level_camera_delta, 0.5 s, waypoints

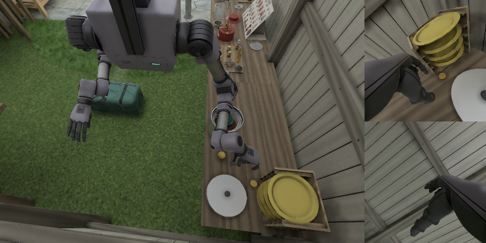R -493 773 399, -25 83 -50, 17 -47 -87, 96, tips 15 -12 123, 26 105 124, 5 106 125, -16 106 122, -40 102 103. L 305 874 258, 3 100 -7, -99 4 16, 34, tips 15 -13 125, 23 -79 126, 5 -44 75, -11 -40 66, -27 -37 59. Base. Camera 1867, -1 86 51, 100 2 0

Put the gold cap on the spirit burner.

R500500500t500500500i500500500m500500500r500500500l500500500 L538560476477438496501t500501500i500500500m500500500r500500500l500500500 B500500500
